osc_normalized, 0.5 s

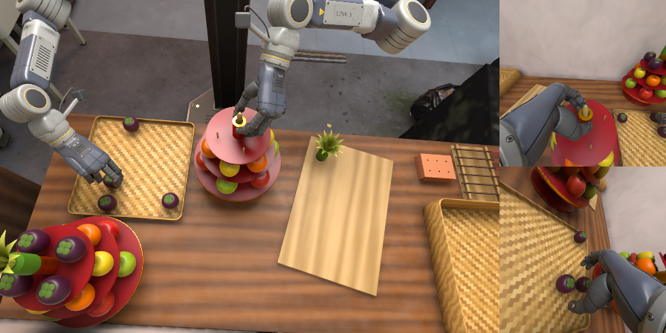R 582 -275 87, 19 -9 -98, 41 91 0, 76, tips 15 1 124, 24 92 125, 7 92 125, -10 40 66, -21 39 60. L 507 86 281, 23 -53 -82, -92 -39 -1, 22, tips 16 -26 124, 24 -62 125, 6 -63 125, -10 -43 55, -22 -42 51. Base. Camera 820 94 809, -37 3 -93, -6 100 6

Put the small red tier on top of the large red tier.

[0.007, 0.004, -0.303, 0.000, 0.000, 0.000, 0.30, 0.000, 0.141, 0.001, 0.000, -0.145, 0.000, 0.000, -0.144, 0.000, 0.000, 0.000, 0.000, 0.000, 0.000, 0.000, -0.006, 0.024, 0.085, 0.000, 0.000, 0.000, 0.36, -0.008, 0.133, 0.028, 0.010, -0.086, 0.016, 0.003, -0.088, 0.024, 0.000, 0.000, 0.000, 0.000, 0.000, 0.000, 0.000, 0.000, 0.000]
